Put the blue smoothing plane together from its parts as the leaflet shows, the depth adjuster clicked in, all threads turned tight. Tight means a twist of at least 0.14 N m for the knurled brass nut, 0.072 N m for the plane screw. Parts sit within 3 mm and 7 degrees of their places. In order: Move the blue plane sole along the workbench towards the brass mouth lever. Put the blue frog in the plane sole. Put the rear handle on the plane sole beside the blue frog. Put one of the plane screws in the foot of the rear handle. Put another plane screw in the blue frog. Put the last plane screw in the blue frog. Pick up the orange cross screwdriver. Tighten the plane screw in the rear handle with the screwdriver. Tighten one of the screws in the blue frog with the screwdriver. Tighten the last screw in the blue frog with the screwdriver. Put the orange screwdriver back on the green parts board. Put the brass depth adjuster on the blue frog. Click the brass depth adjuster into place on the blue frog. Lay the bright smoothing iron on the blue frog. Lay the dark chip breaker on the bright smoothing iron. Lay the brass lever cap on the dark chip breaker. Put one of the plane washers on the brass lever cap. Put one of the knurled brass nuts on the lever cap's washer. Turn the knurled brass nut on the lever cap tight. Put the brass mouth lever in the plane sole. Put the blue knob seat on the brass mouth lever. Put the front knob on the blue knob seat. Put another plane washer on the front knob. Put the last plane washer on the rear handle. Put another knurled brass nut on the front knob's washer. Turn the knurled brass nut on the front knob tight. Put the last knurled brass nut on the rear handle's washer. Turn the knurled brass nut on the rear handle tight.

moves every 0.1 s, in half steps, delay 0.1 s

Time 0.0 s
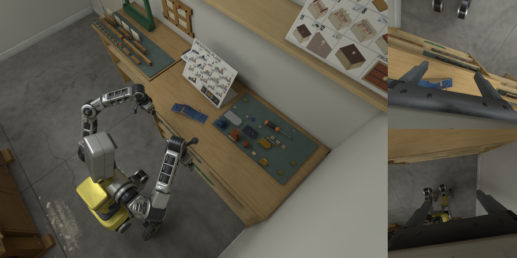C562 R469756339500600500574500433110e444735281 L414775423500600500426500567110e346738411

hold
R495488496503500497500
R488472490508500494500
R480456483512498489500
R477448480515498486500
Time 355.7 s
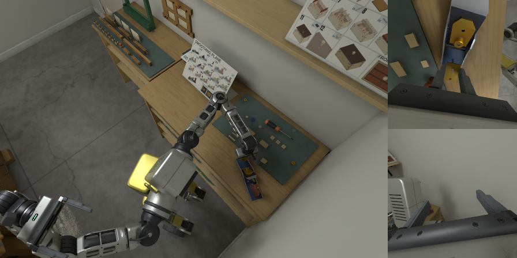C562 R412658256592524469470493405110e371710243 L553810361500600500404500474031e518751425

hold
L501500498
L501498498
L503498500
hold
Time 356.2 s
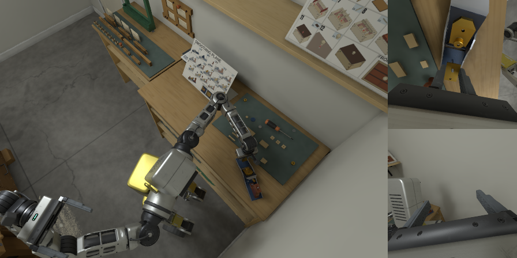C562 R412658256592524469470493405110e371710243 L553810361500600500404500474031e518751424

L502500501
L500500503
hold
L499500502
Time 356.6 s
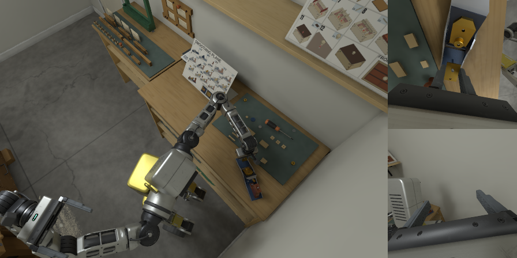C562 R412658256592524469470493405110e371710243 L553810361500600500404500474031e518751425

hold
L497500500
hold
L498500499
hold
L501500498
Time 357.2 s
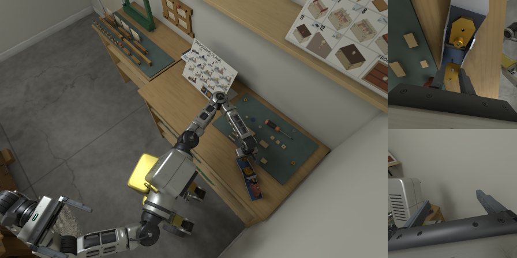C562 R412658256592524469470493405110e371710243 L553810361500600500404500474031e518751425

hold
hold
hold
L500508500
L500520500
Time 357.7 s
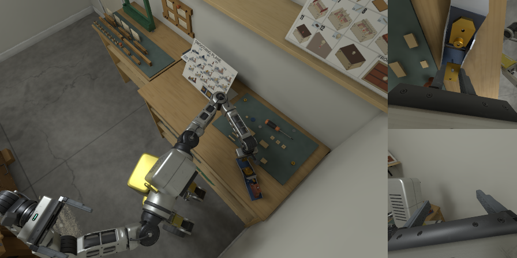C562 R412658256592524469470493405110e371710243 L553811361500600500404500474031e518751424

L499536502
L502548501
L500548500
L500542500e504502498
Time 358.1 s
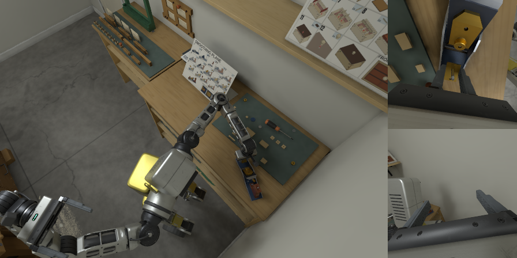C562 R412658256592524469470493405110e371710243 L553820361500600500404500474031e519754424

L500530500
L500518500
L500510500
L500506500
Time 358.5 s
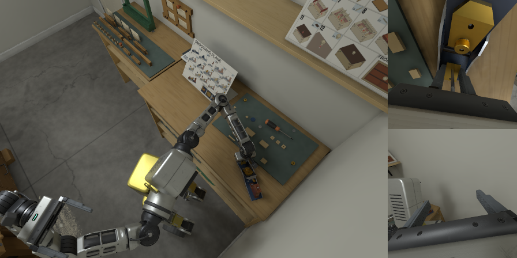C562 R412658256592524469470493405110e371710243 L553825361500600500404500474031e519754423

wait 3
L500500500
L500502500
L500504500
L500506500
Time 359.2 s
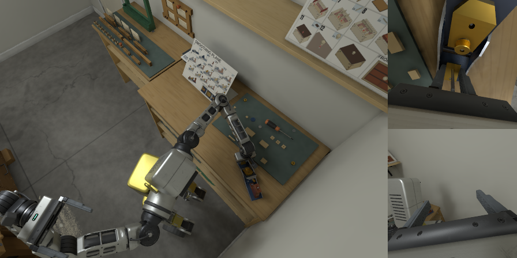C562 R412658256592524469470493405110e371710243 L553826361500600500404500474031e519754423

hold
hold
L500500500500500500510
hold
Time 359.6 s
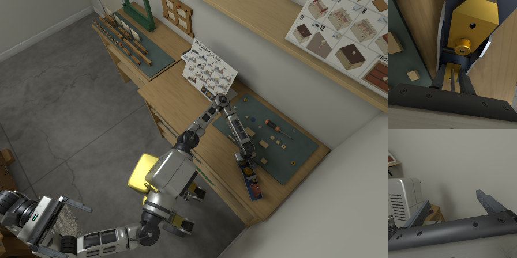C562 R412658256592524469470493405110e371710243 L553827361500600500404500474031e519754423

hold
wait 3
L500498500
L500488500
L500474500
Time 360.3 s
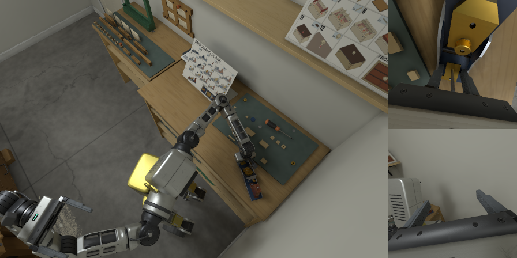C562 R412658256592524469470493405110e371710243 L553826361500600500404500474041e519754423

L500452500
L502432501
L507428514500498500500
L511438533500496500500
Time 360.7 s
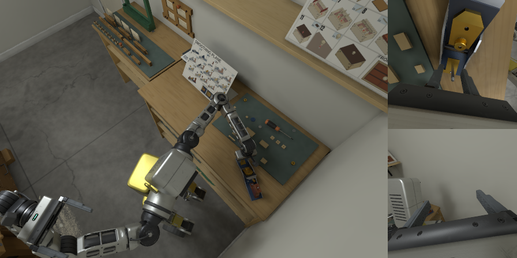C562 R412658256592524469470493405110e371710243 L553814362500600500404500474041e517751425

L522462564500492500500
L532484591502486501500
L538500612502484501500
L541508620500484500500
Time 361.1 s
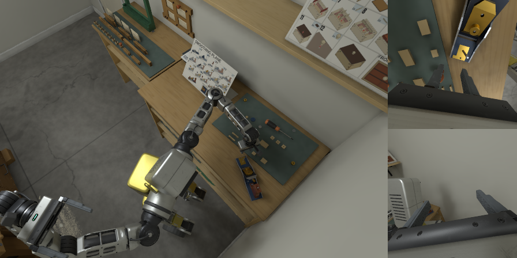C562 R412658256592524469470493405110e371710243 L558807377500600500406500466041e508745431

L541510623500484500500
L541510623500484500500
L543510622501482498500
L541510620501482498500
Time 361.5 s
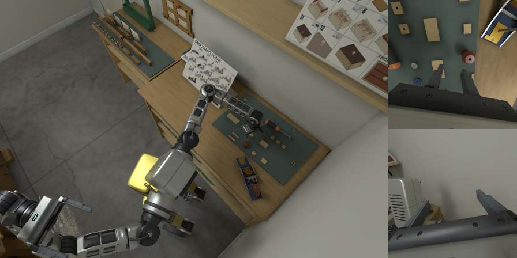C562 R412658256592524469470493405110e371710243 L567809404500600499411499455041e502743433

L541508618500484500500
L539508611500486500500
L532512586503488500500
L521514558503492500500
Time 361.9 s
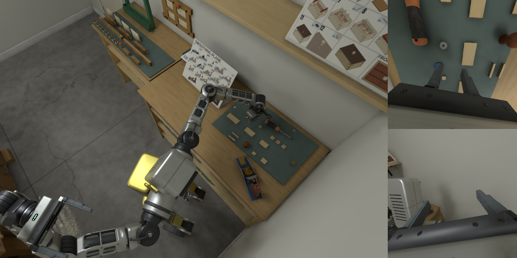C562 R412658256592524469470493405110e371710243 L576811429499600499417499444041e505744432

L510518528501496498500
L505522510
hold
hold
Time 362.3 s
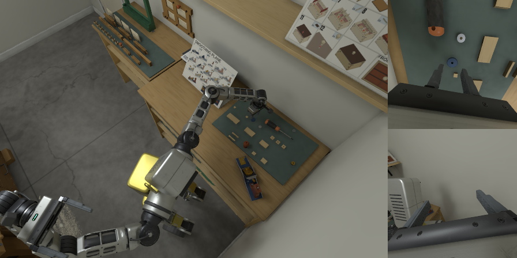C562 R412658256592524469470493405110e371710243 L578815435500600500419500442041e507746431

L498500499
hold
hold
hold
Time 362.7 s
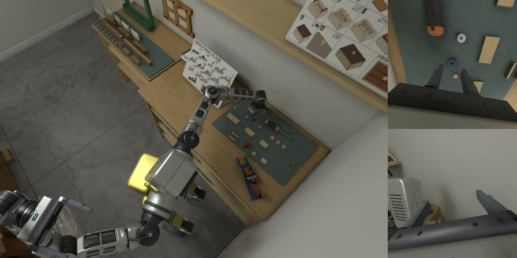C562 R412658256592524469470493405110e371710243 L578816435500600500419500442041e507745431

hold
L501508498500500500511
L501520498
L500536500
L502544501
